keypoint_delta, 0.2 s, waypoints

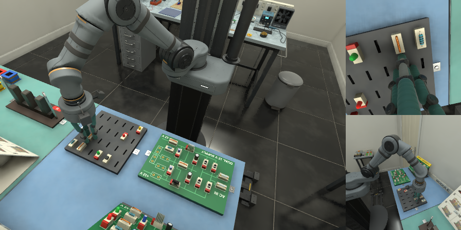R -267 633 442, 0 100 0, -99 0 -12, 23. Base. Camera 1466, 7 73 68, 100 -9 0

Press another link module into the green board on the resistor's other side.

R500500500477500497522499503 B500500500
